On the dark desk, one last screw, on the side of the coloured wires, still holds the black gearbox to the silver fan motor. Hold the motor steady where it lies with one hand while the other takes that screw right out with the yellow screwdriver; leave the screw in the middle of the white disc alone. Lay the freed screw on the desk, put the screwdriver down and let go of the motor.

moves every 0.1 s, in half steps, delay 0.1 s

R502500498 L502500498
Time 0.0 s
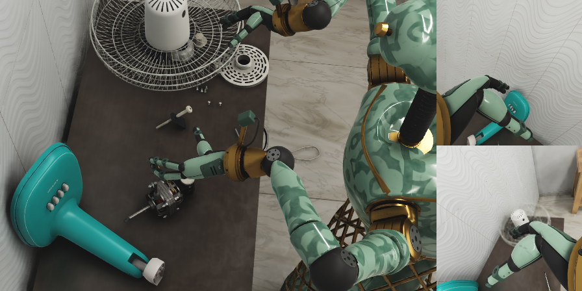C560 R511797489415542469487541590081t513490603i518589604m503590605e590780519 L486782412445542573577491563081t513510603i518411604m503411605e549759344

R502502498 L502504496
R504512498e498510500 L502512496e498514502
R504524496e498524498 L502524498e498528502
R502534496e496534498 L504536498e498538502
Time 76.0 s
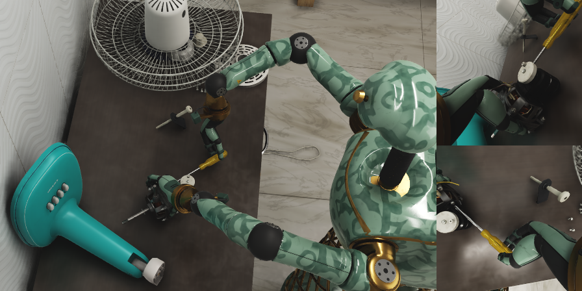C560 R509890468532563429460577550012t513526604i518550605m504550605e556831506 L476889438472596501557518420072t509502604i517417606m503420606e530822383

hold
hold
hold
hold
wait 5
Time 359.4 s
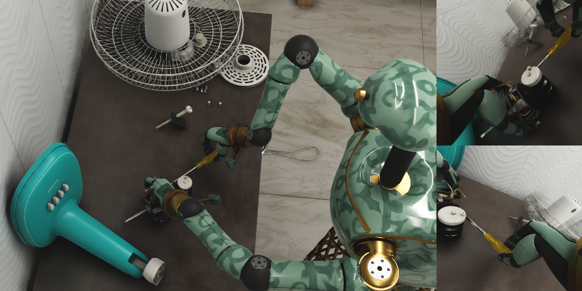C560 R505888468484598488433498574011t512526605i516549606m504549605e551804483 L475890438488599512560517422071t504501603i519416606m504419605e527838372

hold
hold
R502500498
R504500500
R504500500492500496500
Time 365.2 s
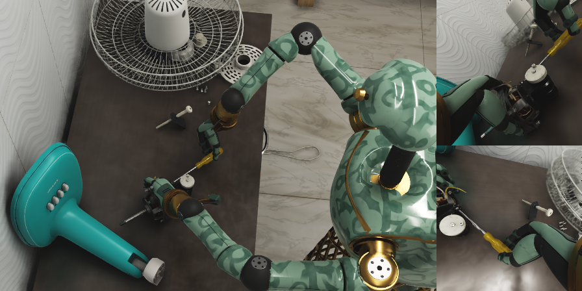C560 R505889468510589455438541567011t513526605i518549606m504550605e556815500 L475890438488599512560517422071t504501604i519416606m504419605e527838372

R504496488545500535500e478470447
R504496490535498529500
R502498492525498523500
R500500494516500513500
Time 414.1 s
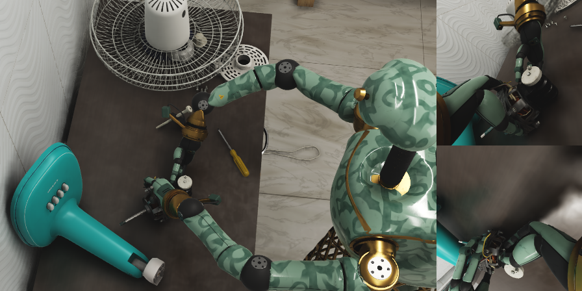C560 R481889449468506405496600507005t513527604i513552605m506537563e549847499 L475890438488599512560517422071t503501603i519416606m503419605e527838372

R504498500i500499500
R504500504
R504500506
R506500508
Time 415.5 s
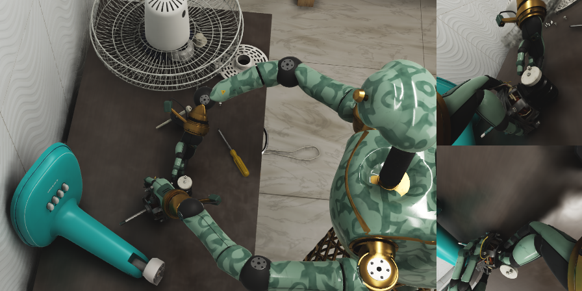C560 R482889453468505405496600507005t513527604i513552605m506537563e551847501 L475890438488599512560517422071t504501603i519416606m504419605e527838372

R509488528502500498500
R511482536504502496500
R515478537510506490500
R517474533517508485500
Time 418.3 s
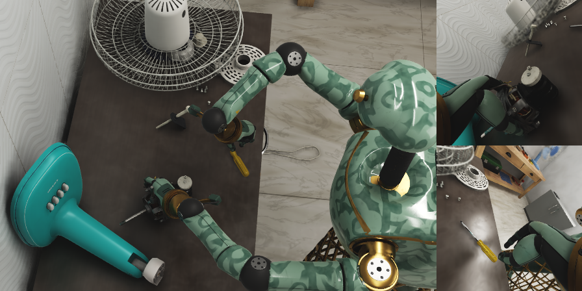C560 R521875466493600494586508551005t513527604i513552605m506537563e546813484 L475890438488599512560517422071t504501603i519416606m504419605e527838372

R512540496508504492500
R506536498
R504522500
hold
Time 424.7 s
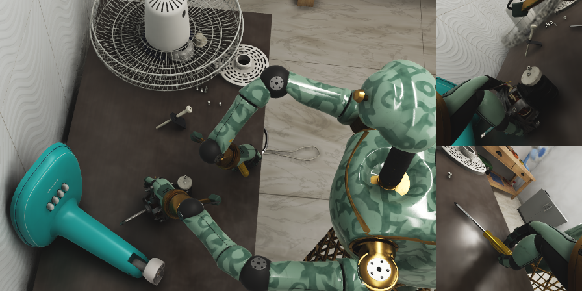C560 R524898465500600502589499546019t513526603i518554604m504560605e539827479 L475890438488599512560517422071t504501603i519416606m504419605e527838372

hold
hold
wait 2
Rt500504501i500496501m500494500
hold
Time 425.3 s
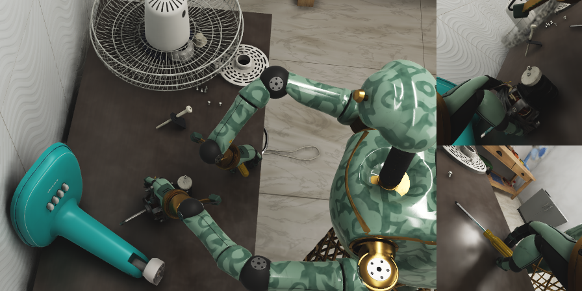C560 R524898465500600502589499546031t513518604i518561605m504562606e539827479 L475890438488599512560517422071t504501603i519416606m504419605e527838372

Rt500504500i500495500m500494499
Rt500505500i500493500m500494500
Rt500505500i500494500m500495500
Ri500494500m500495500
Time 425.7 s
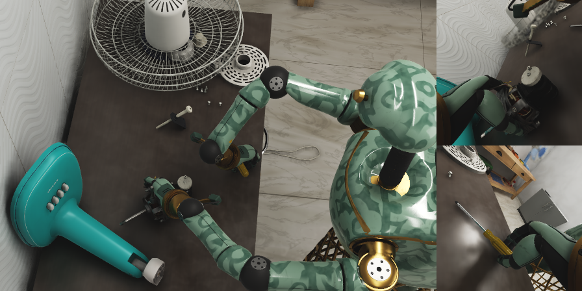C560 R524898465500600502589499546018t513523605i518554606m504554605e539827479 L475890438488599512560517422071t504501603i519416606m504419605e527838372

Rt500501500i500493500m500494500
Rt500504499i500496499m500499499
Rt501510497i500495497m500499498
Rt501516495i499494497m500498498
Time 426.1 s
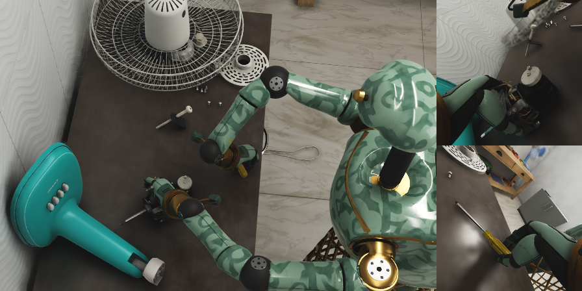C560 R524898465500600502589499546015t513523605i518550606m504550606e539827479 L475890438488599512560517422071t504501603i519416606m504419605e527838372

Rt501514496
Ri499492498m500496499
hold
hold
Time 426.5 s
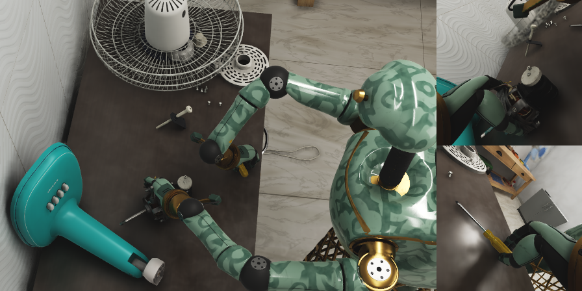C560 R524898465500600502589499546013t512526604i517551606m504551605e539827479 L475890438488599512560517422071t504501603i519416606m504419605e527838372

hold
hold
R502492498
R500482500498498500500
R500472502494494502500
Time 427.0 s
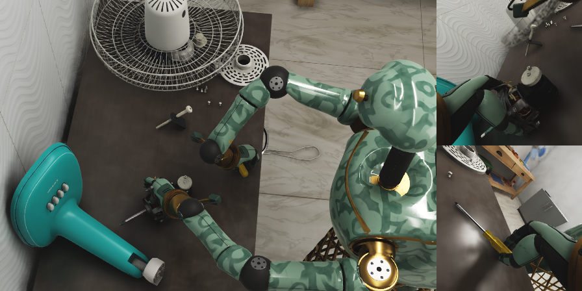C560 R524898465500600502589499546012t512526604i517551606m504551605e540826479 L475890438488599512560517422071t504501603i519416606m504419605e527838372

R500468504492488504500
R496468506486480504500
R494472510482476503500
R494476510480472505500
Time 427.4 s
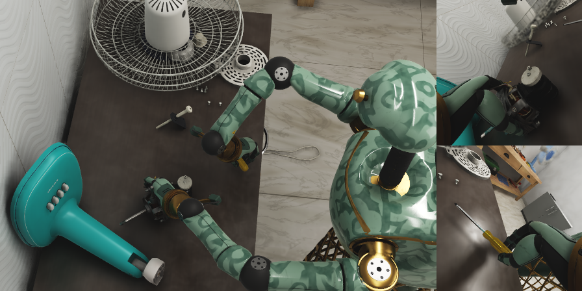C560 R523891466498600494584505554012t512526604i517551606m504551605e542822483 L475890438488599512560517422071t504501603i519416606m504419605e527838372

R494478510478472507500
R494478510478472505500
R494478510478472505500
R494480510478472505500
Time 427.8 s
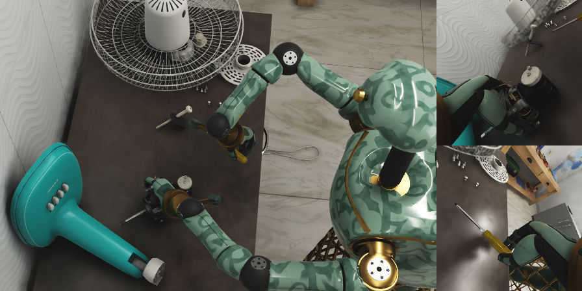C560 R521886467497597477570518569012t512526604i517551606m504551605e546818490 L475890438488599512560517422071t504501603i519416606m504419605e527838372

R494480510478472505500
R494478510480472507500
R492478510480472507500
R492480510478472505500
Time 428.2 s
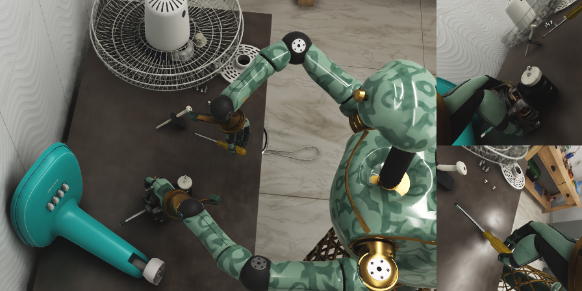C560 R519881469499592461553534578012t512526604i517551606m504551605e551817496 L475890438488599512560517422071t504501603i519416606m504419605e527838372

R492482510478472505500
R492486508478470507500
R492492508478470507500
R492502508478472505500
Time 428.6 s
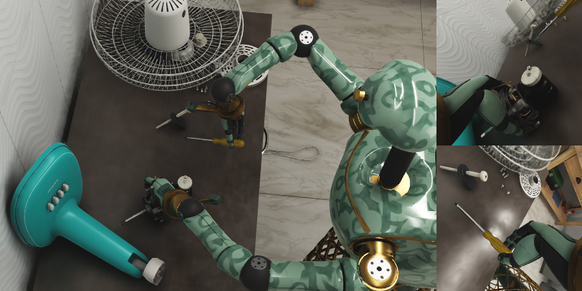C560 R517877471506584446533550580012t512526604i517551606m504551605e555818501 L475890438488599512560517422071t503501603i519416606m504419605e527838372

R492510508480472505500
R492514508480472505500
R492514508478472505500
R492516508478472507500
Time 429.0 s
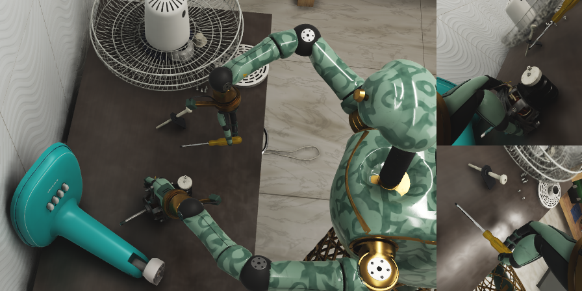C560 R515878473516574435514564576012t512526604i517551606m504551605e557822505 L475890438488599512560517422071t503501603i519416606m504419605e527838372

R492516508478472507500
R492514508478472507500
R492514506478472507500
R492516506478472505500
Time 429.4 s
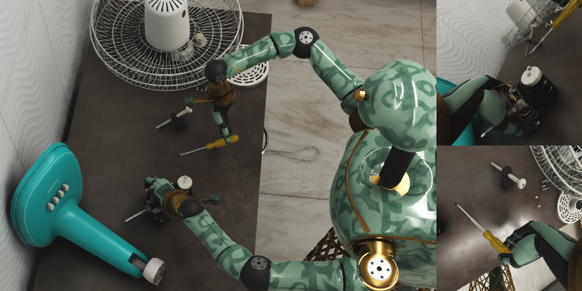C560 R514881475527563427495576565012t512526604i517551606m504551605e557827506 L475890438488599512560517422071t503501603i519416606m504419605e527838372

R492516506480472505500
R492514506480472507500
R492516504480472507500
R490516498482476505500
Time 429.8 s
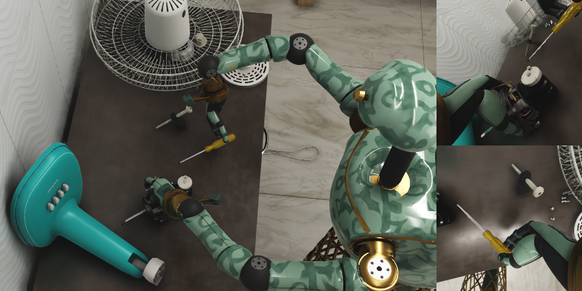C560 R512884476541552425480585548012t512526604i517551606m504551605e555832505 L475890438488599512560517422071t503501603i519416606m504419605e527838372

R488516490486482504500
R487514482492488504500
R487514476496494502500
R491512478
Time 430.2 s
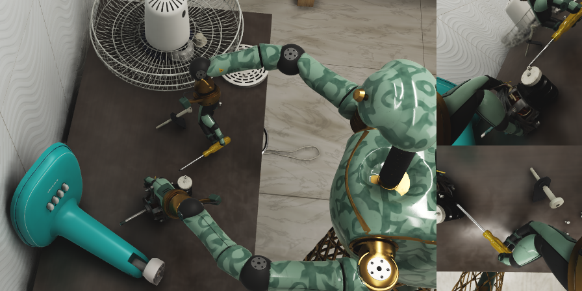C560 R509887475550545426471589535012t512526604i517551606m504551605e550836501 L475890438488599512560517422071t503501603i519416606m504419605e527838372

R495508484
hold
hold
hold
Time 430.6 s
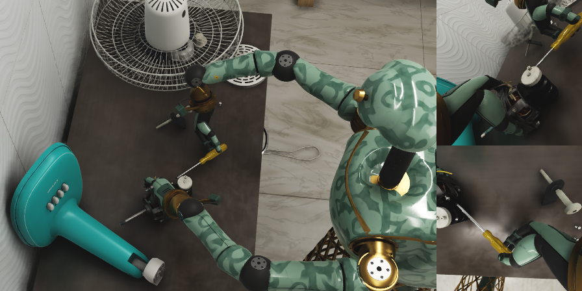C560 R507889472551545426470589534012t512526604i517551606m504551605e548837498 L475890438488599512560517422071t503501603i519416606m504419605e527838372

R502500494
R502502492500502500500
R502502490
R502502488500502502500
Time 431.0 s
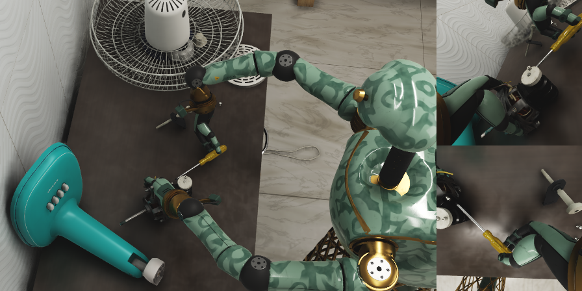C560 R507889471550545426471589534012t512526604i517551606m504551605e548837498 L475890438488599512560517422071t503501603i519416606m504419605e527838372

R502502488
R500502490498502500500
R500500492
R500500494
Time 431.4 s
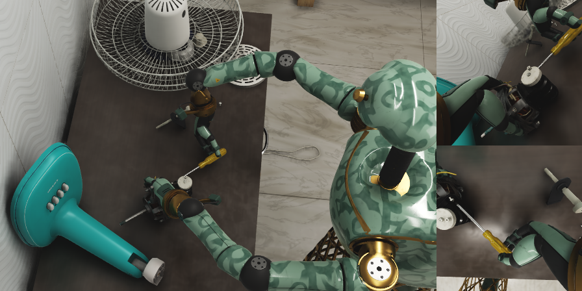C560 R507890469549545425470589534012t512526604i517551606m504551605e548838498 L475890438488599512560517422071t503501603i519416606m504419605e527838372

hold
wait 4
R502498498
R500498498
R500498498
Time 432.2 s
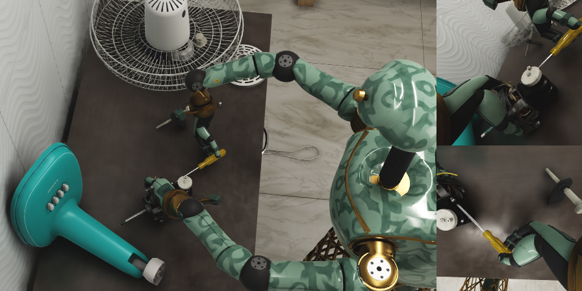C560 R507890468549544425471589534012t512526604i517551606m504551605e548838498 L475890438488599512560517422071t503501603i519416606m504419605e527838372

R498498498
R498500496
R500500494
hold
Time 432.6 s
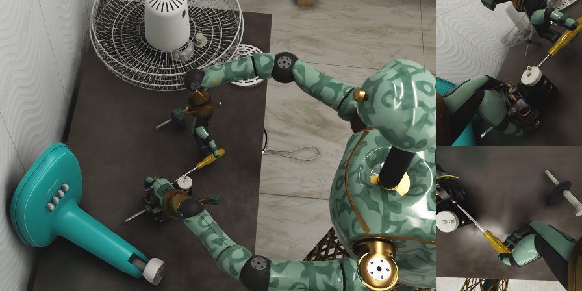C560 R506889468549544425471589534012t512526604i517551606m504551605e547838497 L475890438488599512560517422071t503501603i519416606m504419605e527838372

hold
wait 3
R500500498
hold
R500500496
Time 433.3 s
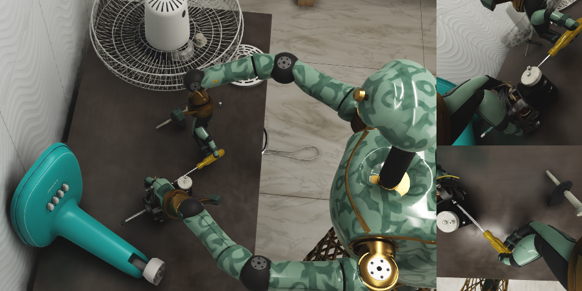C560 R506889468549544425471589534012t512526604i517551606m504551605e547838497 L475890438488599512560517422071t503501603i519416606m504419605e527838372

R500500494502500502500
R502498494512500508500
R502494496521500517500
R502492494533500525500
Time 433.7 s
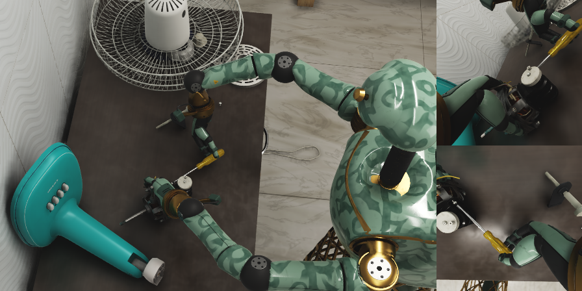C560 R505889468548548427468587537012t511526604i517551606m504551605e547837498 L475890438488599512560517422071t503501603i519416606m504419605e527838372

R504492494543502531500t503512497i500491497m500497499
R504492492551502536500
R506492490555500538500
R506492490555500540500
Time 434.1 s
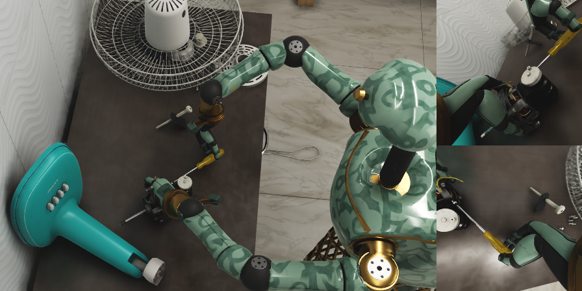C560 R506889468533577446452563561012t512526604i517550606m503551605e552827502 L475890438488599512560517422071t503501603i519416606m504419605e527838372

R506494490555500540500
R506494490551500538500
R504496490545500535500
R504498490537502527500
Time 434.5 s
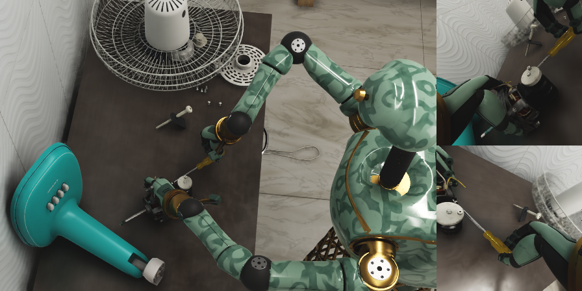C560 R506888467507598482440518578012t512526605i517550606m503551605e550818496 L475890438488599512560517422071t503501603i519416606m504419605e527838372

R504498492527502519500
R502498496516500511500
R500500498
hold
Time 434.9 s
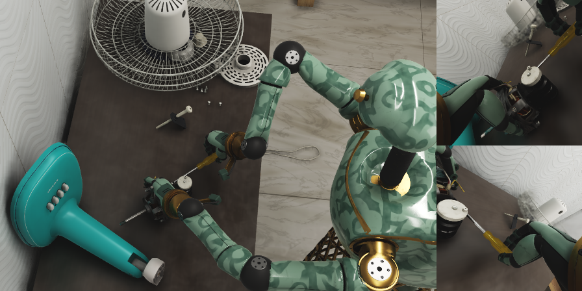C560 R506888467492600503440492579012t512526605i517550606m503551605e546816488 L475890438488599512560517422071t504501603i519416606m504419605e527838372

hold
hold
R502500500
R506500502
R504500502492500496500
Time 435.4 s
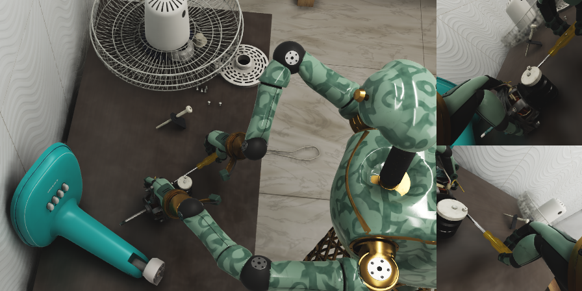C560 R506888467491600503439492579012t512526605i517550606m503551605e546816488 L475890438488599512560517422071t503501603i519416606m504419605e527838372

R500500502484500489500
R500502506473500479500
R498502506463498473500
R496502506455498469500
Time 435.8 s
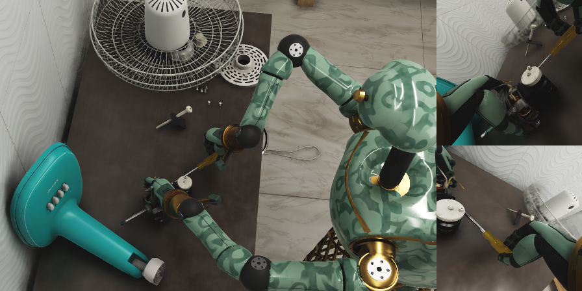C560 R507888468503599487440512579012t512526605i517550606m503551605e549817493 L475890438488599512560517422071t504501603i519416606m504419605e527838372

R496504506453500466500
R496504506453500466500
R496506506453498468500
R498506504455498469500
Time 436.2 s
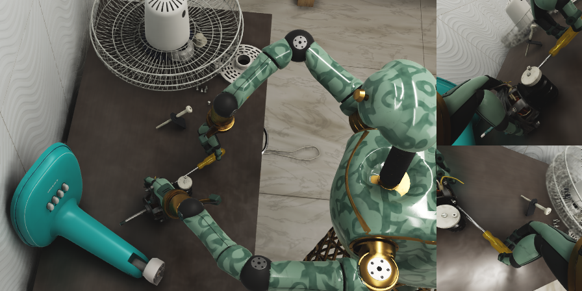C560 R506889468527585454448553567012t512526605i517550606m503551605e553822501 L475890438488599512560517422071t504501603i519416606m504419605e527838372

R500506502457498469500
R500506500461498473500
R500506500467500477500
R500506500475500481500
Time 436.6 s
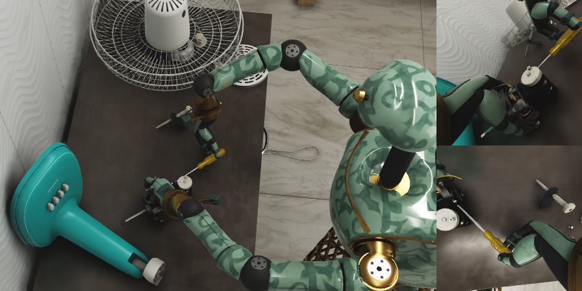C560 R506889468544558431462581545012t512526605i517550606m503551605e550831501 L475890438488599512560517422071t504501603i519416606m504419605e527838372

R500504500480500485500
R502502498488500494500
hold
R502500498
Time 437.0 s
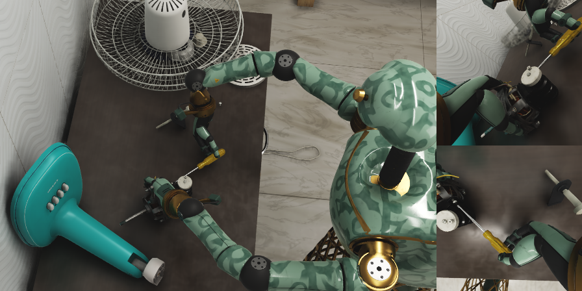C560 R506889468548545425470589534012t512526605i517550606m503551605e547836498 L475890438488599512560517422071t504501603i519416606m504419605e527838372

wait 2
R502498500500500498500
R500496500
R498498498
R498500496
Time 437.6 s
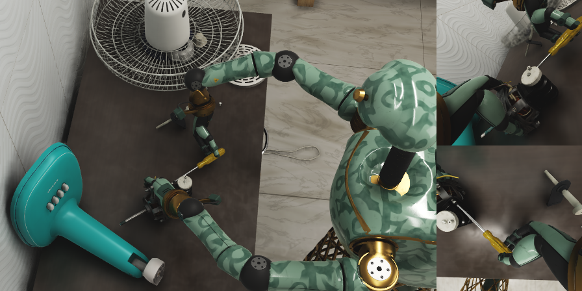C560 R506889468548544425470589534012t512526605i517550606m503551605e547837497 L475890438488599512560517422071t504501603i519416606m504419605e527838372

R500500496
R500500496502500502500
R500498494512500508500t503512496m500498500
R502494494521500517500
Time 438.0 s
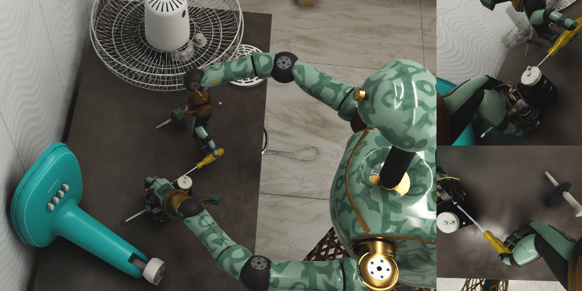C560 R505889468548545425470589534012t512526605i517550606m503551605e547837497 L475890438488599512560517422071t504501603i519416606m504419605e527838372

R502492494533500525500
R502492494543500531500
R504492492549500536500
R506492490553500540500
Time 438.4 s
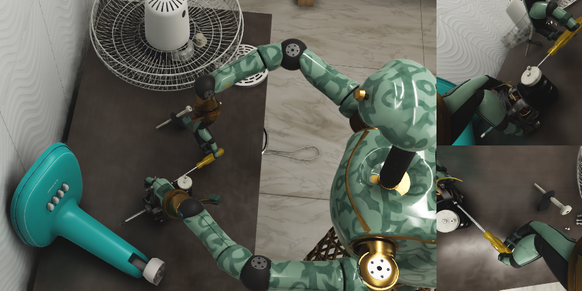C560 R505889468539569439456572553012t512526604i517550606m503551606e551828501 L475890438488599512560517422071t504501603i519416606m504419605e527838372

R506492490555500542500
R506494488555498542500
R506494488551498538500e481472459
R504496490545500535500
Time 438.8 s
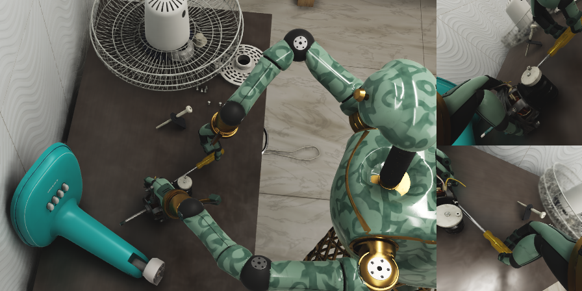C560 R506888468513595473440529574012t512526604i517550606m503551606e552817497 L475890438488599512560517422071t504501603i519416606m504419605e527838372

R504498492537500529500
R504498494527500521500
R504500496516500511500
R504500500504500502500
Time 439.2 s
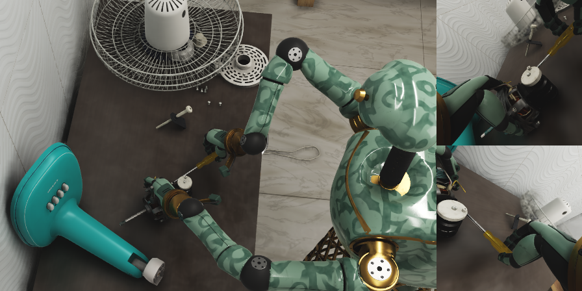C560 R506888467492600501437494578012t513526604i517550606m503551606e547814488 L475890438488599512560517422071t504501603i519416606m504419605e527838372

R502500502492500496500
R502500504484500489500
R500502504473500479500
R498502506463500471500
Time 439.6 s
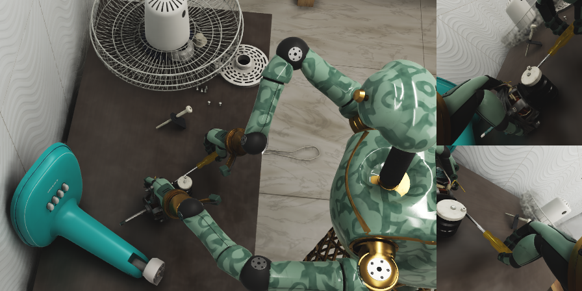C560 R506888468495600497437499578012t513526604i517550606m503551606e549814490 L475890438488599512560517422071t504501603i519416606m504419605e527838372

R496502506457500469500
R496504506453500466500
R496504506453500466500
R496506506453500466500
